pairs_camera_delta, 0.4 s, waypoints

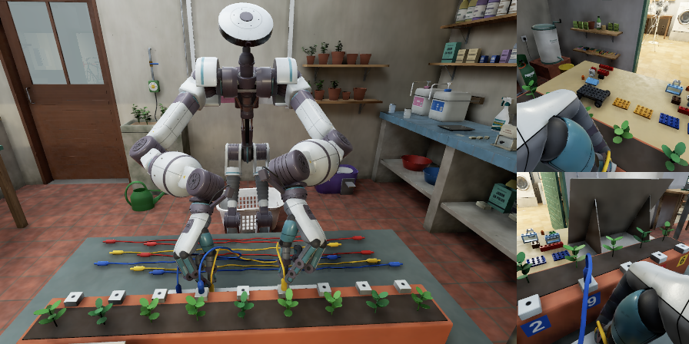R -129 276 680, 39 92 9, -67 34 -66, 0, tips 19 51 153, 24 70 155, 8 55 90. L 67 230 599, -39 92 3, -74 -33 59, 0, tips 20 -48 154, 24 -68 156, 9 -54 90. Base. Camera 602, 0 -92 -39

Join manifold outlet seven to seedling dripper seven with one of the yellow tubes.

R: position x=+1 y=+0 z=+0 rotation rx=-0.1 ry=+0.0 rz=-0.1 grip=+4 thumb thumb_x=+2 thumb_y=-11 thumb_z=+0 index index_x=-1 index_y=+5 index_z=+0 middle middle_x=+0 middle_y=+0 middle_z=+3 | L: position x=-1 y=+0 z=+0 rotation rx=-0.1 ry=+0.0 rz=+0.1 grip=+4 thumb thumb_x=+2 thumb_y=+9 thumb_z=-1 index index_x=-1 index_y=-8 index_z=-1 middle middle_x=+0 middle_y=+0 middle_z=+3 | base forward=+0 left=+0 turn_left=+0.0
